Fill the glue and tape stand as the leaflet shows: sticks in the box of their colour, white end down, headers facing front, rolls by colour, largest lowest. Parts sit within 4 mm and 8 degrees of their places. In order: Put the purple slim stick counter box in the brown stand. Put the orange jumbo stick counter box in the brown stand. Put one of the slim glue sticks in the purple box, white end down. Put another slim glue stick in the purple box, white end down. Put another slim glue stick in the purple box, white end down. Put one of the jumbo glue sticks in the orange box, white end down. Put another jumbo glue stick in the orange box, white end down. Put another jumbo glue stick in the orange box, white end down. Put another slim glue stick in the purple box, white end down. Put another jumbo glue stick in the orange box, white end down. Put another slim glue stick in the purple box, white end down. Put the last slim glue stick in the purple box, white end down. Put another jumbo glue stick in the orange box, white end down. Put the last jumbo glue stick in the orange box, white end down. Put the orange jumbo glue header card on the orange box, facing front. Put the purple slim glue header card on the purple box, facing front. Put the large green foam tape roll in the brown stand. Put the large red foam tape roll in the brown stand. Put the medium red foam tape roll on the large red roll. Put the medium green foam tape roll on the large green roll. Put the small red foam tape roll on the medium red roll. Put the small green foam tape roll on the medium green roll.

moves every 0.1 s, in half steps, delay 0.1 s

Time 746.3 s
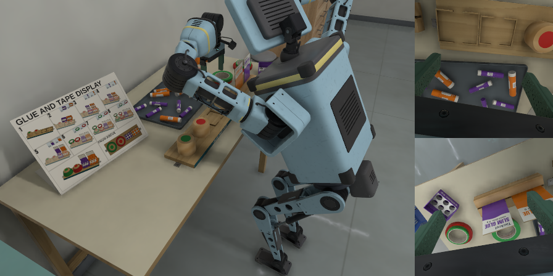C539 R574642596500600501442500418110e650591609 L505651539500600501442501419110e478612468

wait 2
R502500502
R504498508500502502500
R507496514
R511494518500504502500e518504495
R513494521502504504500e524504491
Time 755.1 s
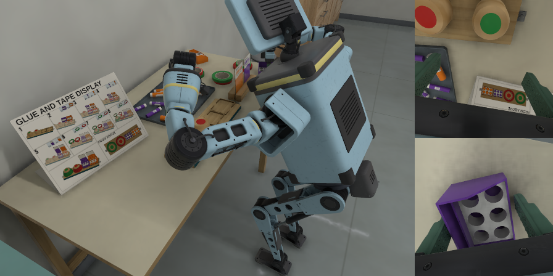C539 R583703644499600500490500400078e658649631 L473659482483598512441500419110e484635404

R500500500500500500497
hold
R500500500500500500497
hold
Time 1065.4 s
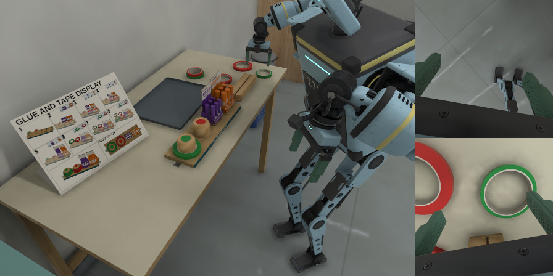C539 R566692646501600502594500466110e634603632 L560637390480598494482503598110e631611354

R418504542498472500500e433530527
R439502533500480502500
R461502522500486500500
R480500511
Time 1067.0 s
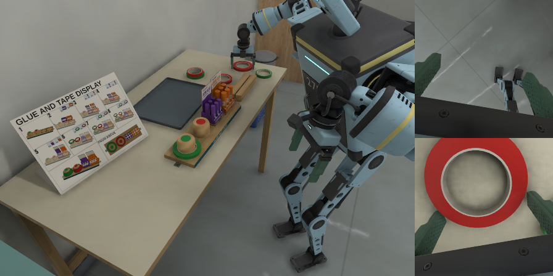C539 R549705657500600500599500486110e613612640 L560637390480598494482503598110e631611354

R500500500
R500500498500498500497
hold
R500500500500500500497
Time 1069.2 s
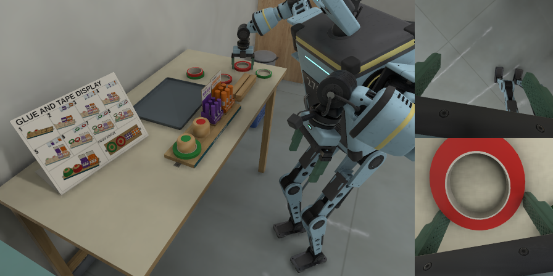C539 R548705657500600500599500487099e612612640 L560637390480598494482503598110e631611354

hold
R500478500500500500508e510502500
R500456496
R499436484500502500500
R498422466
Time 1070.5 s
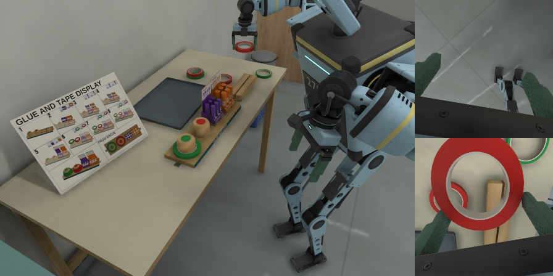C539 R546662629500600501598500481096e622602636 L560637390480598494482503598110e631611354

R478444409498504500500
R475452405498504500500
R471462401498506500500e425512514
R467470399498506500500
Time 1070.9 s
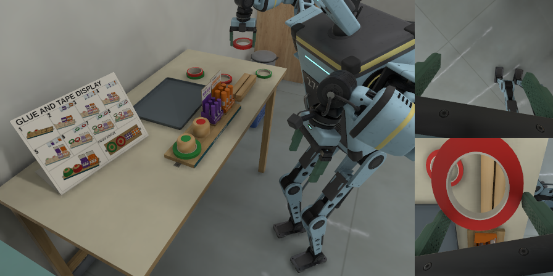C539 R542650609501600501598500478096e613601638 L560637390480598494482503598110e631611354

R465480398498504500500
R463488396498504500500
R461494398498506500500
R461500400
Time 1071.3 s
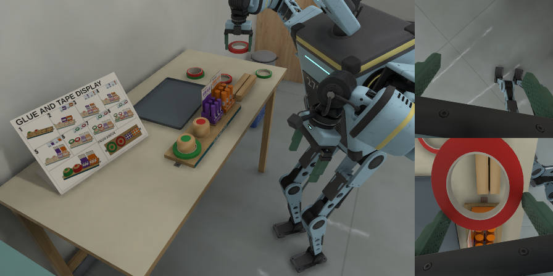C539 R534645586501600501597499475096e589607639 L560637390480598494482503598110e631611354

R461502400498504498508
R461502398500506498500e355572431
R459502396500506500500e376534422
R461500394500504502500e396504421
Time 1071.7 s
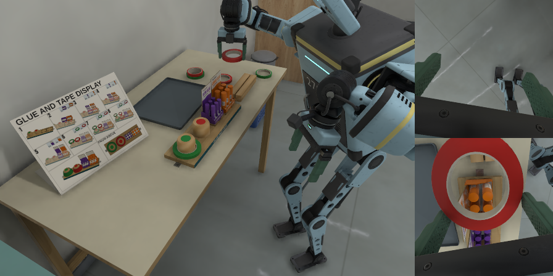C539 R525646564502600501596498471096e557624628 L560637390480598494482503598110e631611354

R463500396500504500500e412488422
R461500398500504500500e426472425
R459502398500504502500e436462425
R461502398498504502500e446456424
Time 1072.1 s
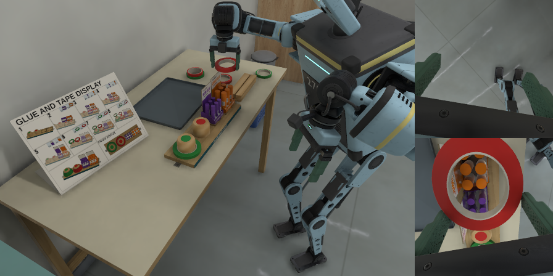C539 R517646542502600501595498468095e536622611 L560637390480598494482503598110e631611354

R461500396498504500500e452452418
R461502398498504500500e460448416
R461504398498504500500e464462412
R459504400498506502500e468480407
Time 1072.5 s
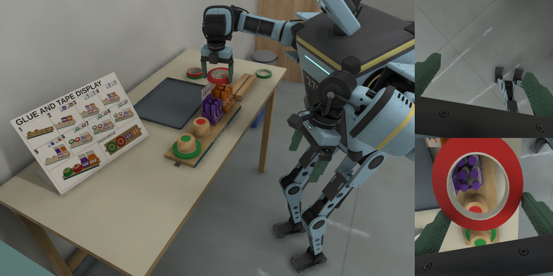C539 R508646519503600501593498464095e525611592 L560637390480598494482503598110e631611354

R455514402500506500500
R452522406498506500500
R446544426498508500500
R444564453498510500500
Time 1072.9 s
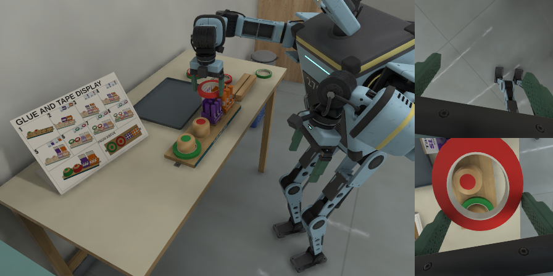C539 R498649498503600501592498460095e519609571 L560637390480598494482503598110e631611354

R450582492498510500500
R461592528498508500500e499542520
R478594533
R491590518500502500500
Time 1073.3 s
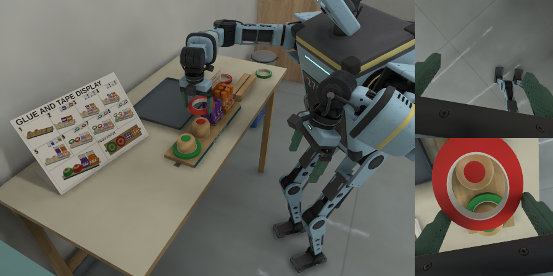C539 R488667498503600501588498453095e517617566 L560637390480598494482503598110e631611354

R498572506
R500548502
R500526502
hold
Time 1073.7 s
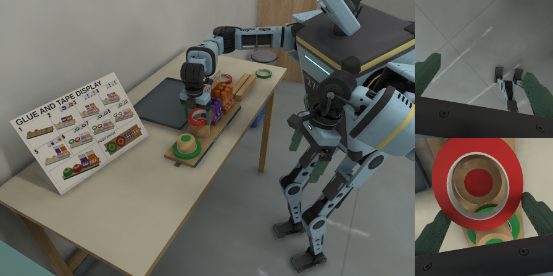C539 R487680499503600501588498453095e518625568 L560637390480598494482503598110e631611354

hold
hold
R502506500500500498500
R504512500500500496500
R502512500
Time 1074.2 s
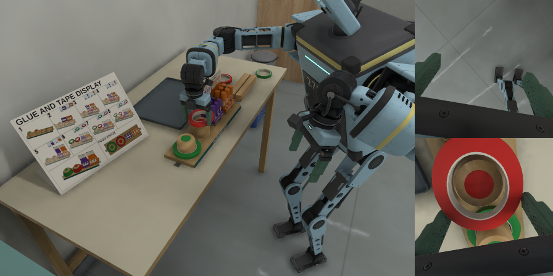C539 R487681499503600501588498453095e518626568 L560637390480598494482503598110e631611354

R500508500
R500508500
R500506500
R500504500
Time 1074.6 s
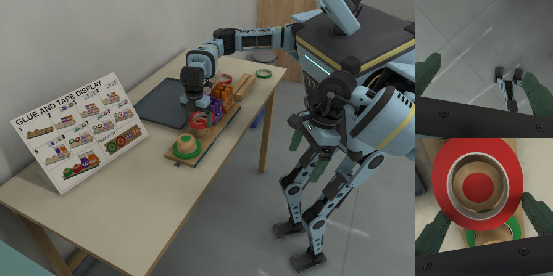C539 R487684499505600501588496453095e518627568 L560637390480598494482503598110e631611354

R500506500
hold
R502506498
R502508498500500500508
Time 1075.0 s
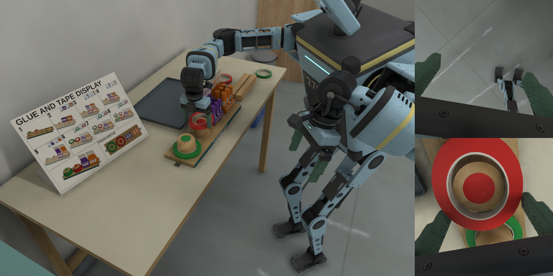C539 R487685500504600501588497453095e518627568 L560637390480598494482503598110e631611354

R502510498
R504512500
R504512500500500498508
R504510502500500496508
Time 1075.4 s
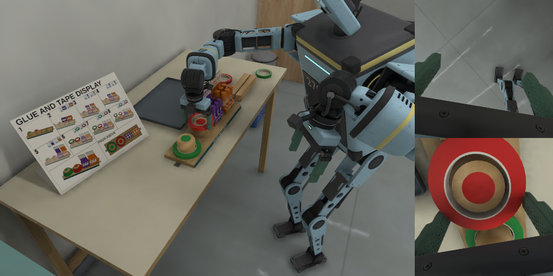C539 R487686499503600501588498453098e518628567 L560637390480598494482503598110e631611354

R504508502500502496508
R504504502500502498508
R504502502500500498508
R504500504502500498508
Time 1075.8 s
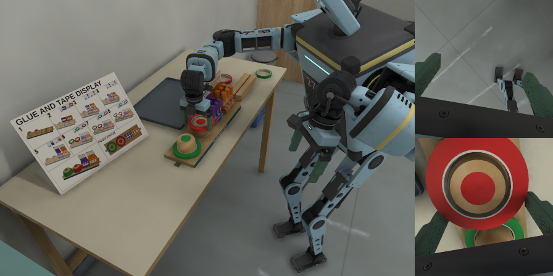C539 R487687499504600501588497453104e518629567 L560638390480598494482503598110e631611354

R504500504
R504500504502502498508
hold
hold
R504516504e500500500
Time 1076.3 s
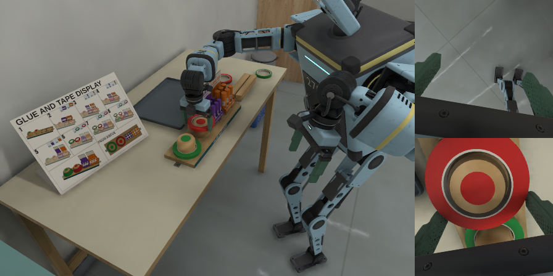C539 R487687499504600501588497453106e518629567 L560637390480598494482503598110e631611354

R506530504500500498508
R506534504
R506532504502500498500
R506532504
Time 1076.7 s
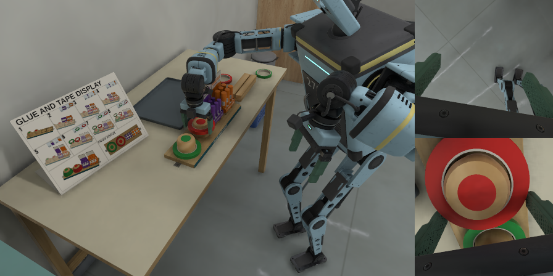C539 R487692499504600500588497453106e518630567 L560638390480598494482503598110e631611354

R506532506
R506526506
R506518504502502498510
hold
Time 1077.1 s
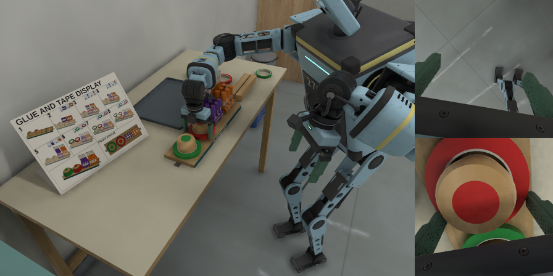C539 R487697499503600500588497453106e518633566 L560638390480598494482503598110e631611354

R502502502
R498502496
R496502490
R496500492
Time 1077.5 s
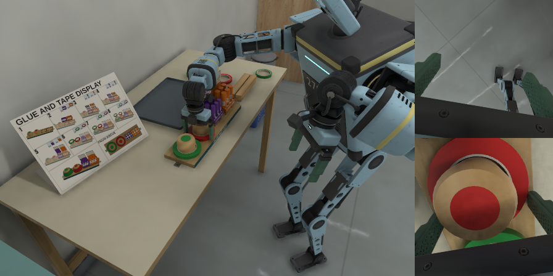C539 R487699499504600501588497453110e518634566 L560637390480598494482503598110e631611354

hold
hold
R500478500
R500456498
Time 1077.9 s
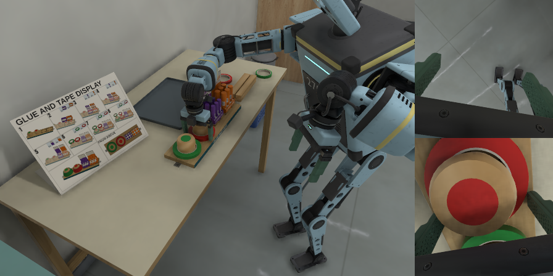C539 R487699498504600501588497453110e518634565 L560637390480598494482503598110e631611354

R500436498
R500426504e496460508
R501416518e497452516
R506414534502498500500
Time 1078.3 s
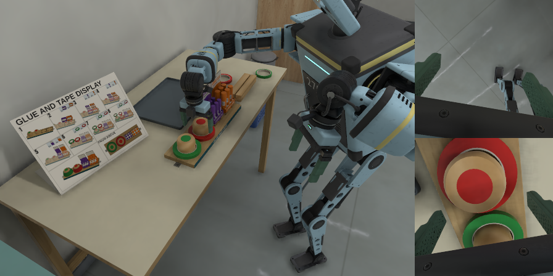C539 R487686498504600501588497453110e517628566 L560637390480598494482503598110e631611354

R510414552504494500500
R513418565506494500500
R516420575506494498500
R518424579506494498500
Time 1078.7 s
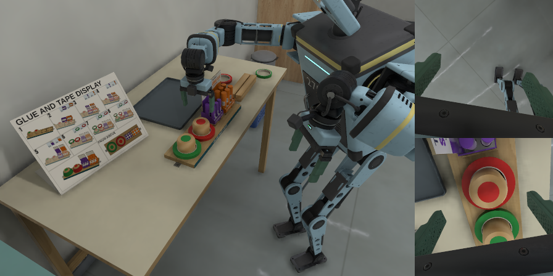C539 R489667508504600504590498456110e519619575 L560637390480598494482503598110e631611354

R518430585506494498500e523464563
R518438589508494500500e529456565
R521446595508492500500e537454570
R523452599508492498500e543454570
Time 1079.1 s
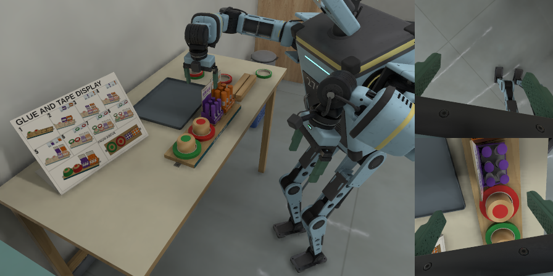C539 R493652527504600508592500460110e524610590 L560637390480598494482503598110e631611354

R523462603508492498500e545470568
R523470605510492498500e551480572
R523480607510492498500e551490568
R525488609508492498500e555508567
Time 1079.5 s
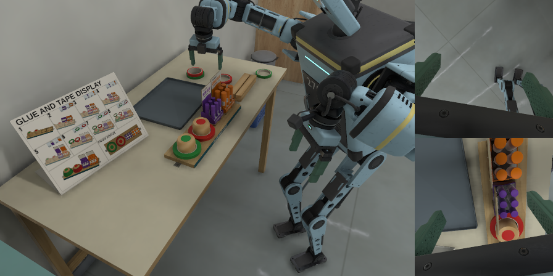C539 R499643549504599514594501466110e535603606 L560637390480598494482503598110e631611354

R525500609508492498500e557522565
R525508609508492498500
R525518607510492498500
R525528603510492498500
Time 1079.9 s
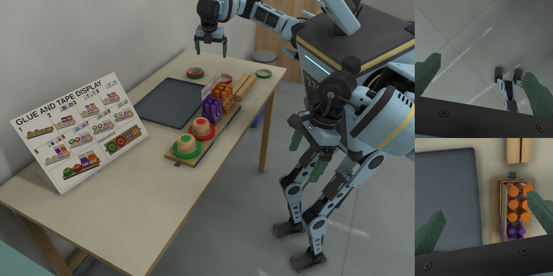C539 R505643573504598520596501472110e548607621 L560637390480598494482503598110e631611354

R523540599508494498500
R523552595508494498500
R522562589508494496500
R520570581506494498500
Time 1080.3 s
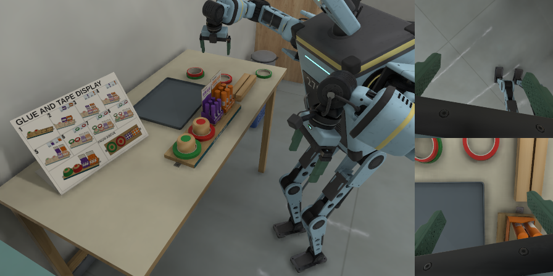C539 R510652595504597526597501478110e562616631 L560637390480598494482503598110e631611354

R517578573506494498500
R517584569506494498500
R515588563504494500500
R515588559504496500500
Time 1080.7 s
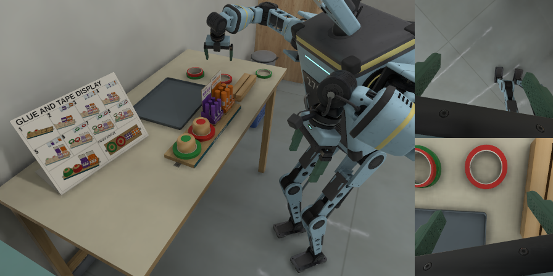C539 R514669612505595530598500482110e575622637 L560637390480598494482503598110e631611354

R513584553504496498500e530514505
R512576547504496498500e522512503
R510556536504496500500e516506501
R505536524e510502502
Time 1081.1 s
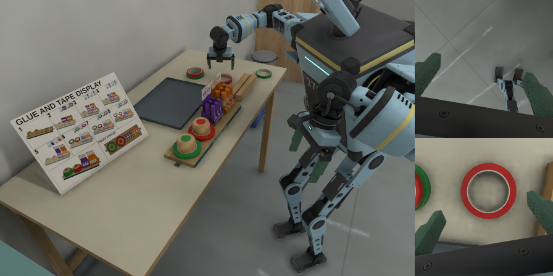C539 R517688624506594533599499485110e581624639 L560638390480598494482503598110e631612354

R503520512
hold
hold
hold
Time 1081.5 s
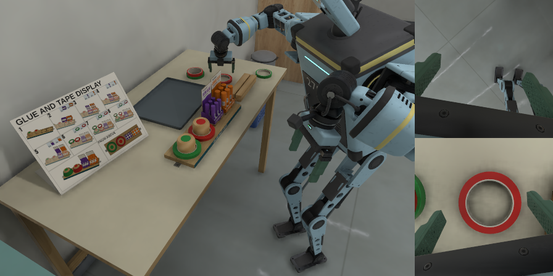C539 R517693627505594534599500486110e583625639 L560637390480598494482503598110e631611354

R504514500
R506532498
R506542498
R504542498
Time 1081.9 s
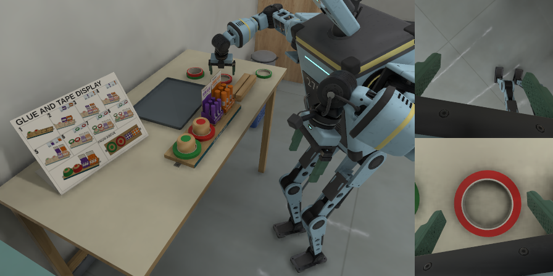C539 R518697627505594534599500486110e582625639 L560637390480598494482503598110e631611354

R502538498500498500500
R500530500
R502516500
hold
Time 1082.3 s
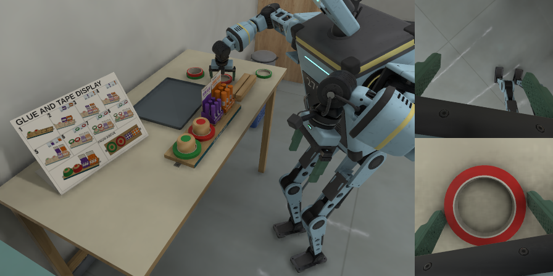C539 R519705626505594534599500487110e580624638 L560637390480598494482503598110e631611354

R500500500
R500500500500500500487
hold
hold
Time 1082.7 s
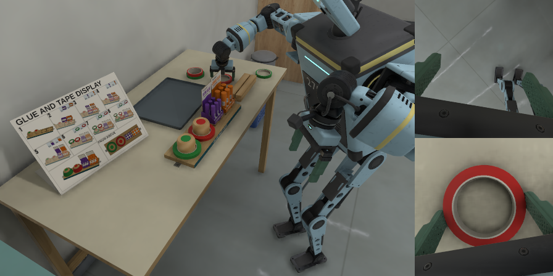C539 R519705626505594534599500487102e580624638 L560637390480598494482503598110e631611354

hold
hold
R500500500500500500497
hold
R498500500500500500490
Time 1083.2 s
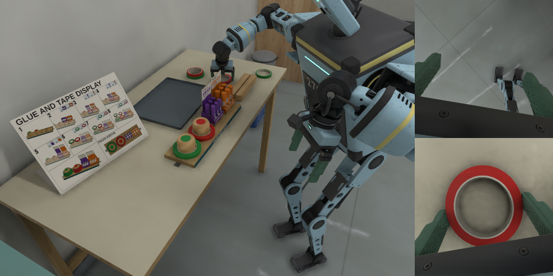C539 R519705626505594534599500487096e580624638 L560637390480598494482503598110e631611354

hold
R500500500500500500504
hold
hold
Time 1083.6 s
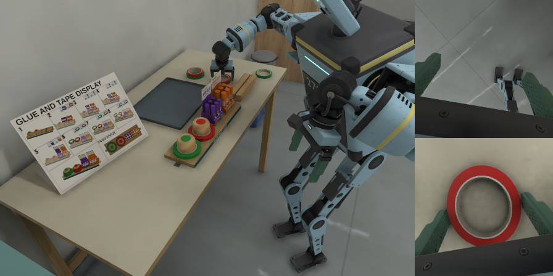C539 R519705626505594534599500487096e580624638 L560637390480598494482503598110e631611354

R500480500
R498458498
R484440493504494504497
R465428486510488508509
